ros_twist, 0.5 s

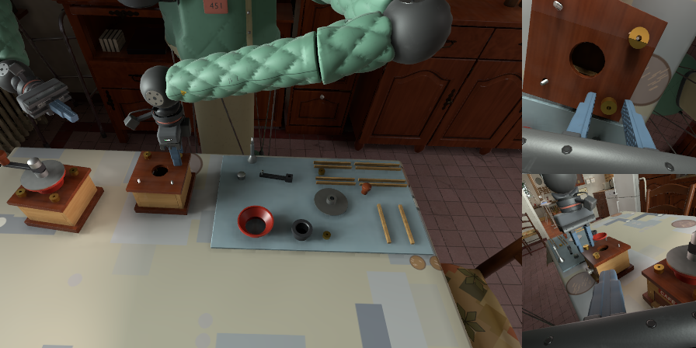R 324 -470 183, 70 68 -22, 70 -72 0, 0. L 459 -220 116, 0 0 -100, -99 17 0, 36. Base. Camera 1078 -175 716, -63 19 -75, 26 97 3

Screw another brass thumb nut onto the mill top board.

right_twist: {linear: {x: 0.000, y: 0.000, z: 0.000}, angular: {x: 0.00, y: 0.00, z: 0.00}}
right_gripper: {position: 0.000}
left_twist: {linear: {x: 0.012, y: 0.017, z: 0.045}, angular: {x: 0.00, y: 0.00, z: 0.14}}
left_gripper: {position: 0.036}
cmd_vel: {linear: {x: 0.000, y: 0.000}, angular: {z: 0.000}}
